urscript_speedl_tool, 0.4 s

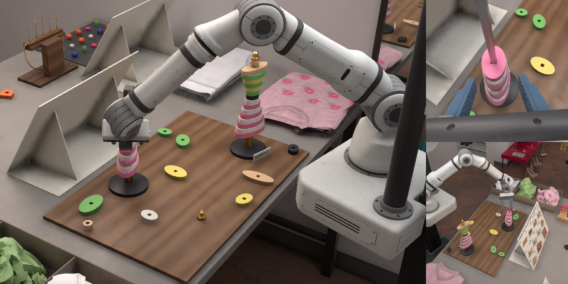R -179 956 1548, -5 70 71, 100 1 6, 59. Camera 1144, 2 52 85, 100 -4 0

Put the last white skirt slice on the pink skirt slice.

speedl(in_tool([-0.180, 0.073, -0.012, 0.70, 0.00, -0.70]), a=5)
rq_move(126)
